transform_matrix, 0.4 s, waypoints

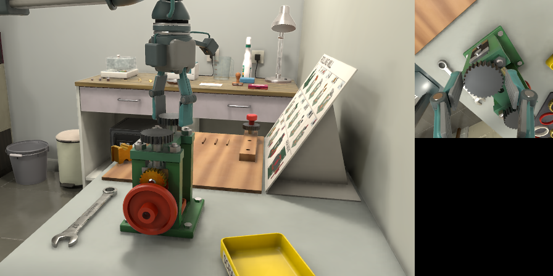R 778 97 178, 0 0 -100, 82 -57 0, 57. Base. Camera 931 -569 336, -13 95 -28, 99 14 3
matrix: 0.568 0.823 0.004 0.778 0.823 -0.568 0.002 0.097 0.003 0.002 -1.000 0.178; gripper: 0.057
base: 0.000 0.000 0.000

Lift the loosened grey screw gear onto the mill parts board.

matrix: 0.565 0.825 0.003 0.778 0.825 -0.565 0.002 0.097 0.003 0.002 -1.000 0.178; gripper: 0.010
